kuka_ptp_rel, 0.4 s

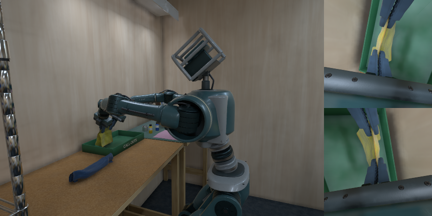R joints 96 20 -99 58 -80 55 -60, 683 -82 123, 41 34 -85, 89 3 45, 4. L joints 99 6 -108 49 -76 51 130, 683 -8 122, 43 -31 -85, -90 -3 -45, 4. Torso joints 350. Base. Camera -174 912 434, 42 -89 -14, -90 -43 -2

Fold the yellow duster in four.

R: PTP_REL {A1 -1.75, A2 -6.19, A3 2.40, A4 -13.57, A5 3.13, A6 2.94, A7 -8.40}
R: GRIP(0.0)
L: PTP_REL {A1 -3.39, A2 -7.24, A3 3.45, A4 -17.81, A5 3.73, A6 4.43, A7 -11.46}
L: GRIP(5.3)
